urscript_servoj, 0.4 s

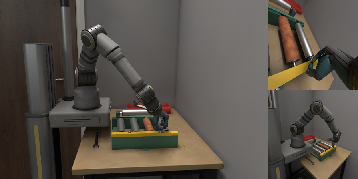R joints 77 39 37 113 31 30 -106, 411 -193 80, 1 0 -100, 85 53 1, 3, tips 16 27 91, 15 47 92, 6 37 53. Torso joints 581. Base. Camera 207 -1098 465, 9 97 -21, 100 -8 1
servoj([1.3396, 0.6772, 0.6433, 1.9772, 0.5337, 0.5222, -1.8554])
rq_move(245)
set_thumb([0.016, 0.027, 0.091])
set_index([0.015, 0.047, 0.092])
set_middle([0.006, 0.037, 0.053])
set_torso([0.581])
set_base([0.000, 0.000, 0.0000])

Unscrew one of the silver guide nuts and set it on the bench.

servoj([1.0747, 0.9427, 0.5675, 1.4451, 0.0411, 1.2757, -2.2726])
rq_move(255)
set_thumb([0.017, 0.044, 0.080])
set_index([0.019, 0.030, 0.080])
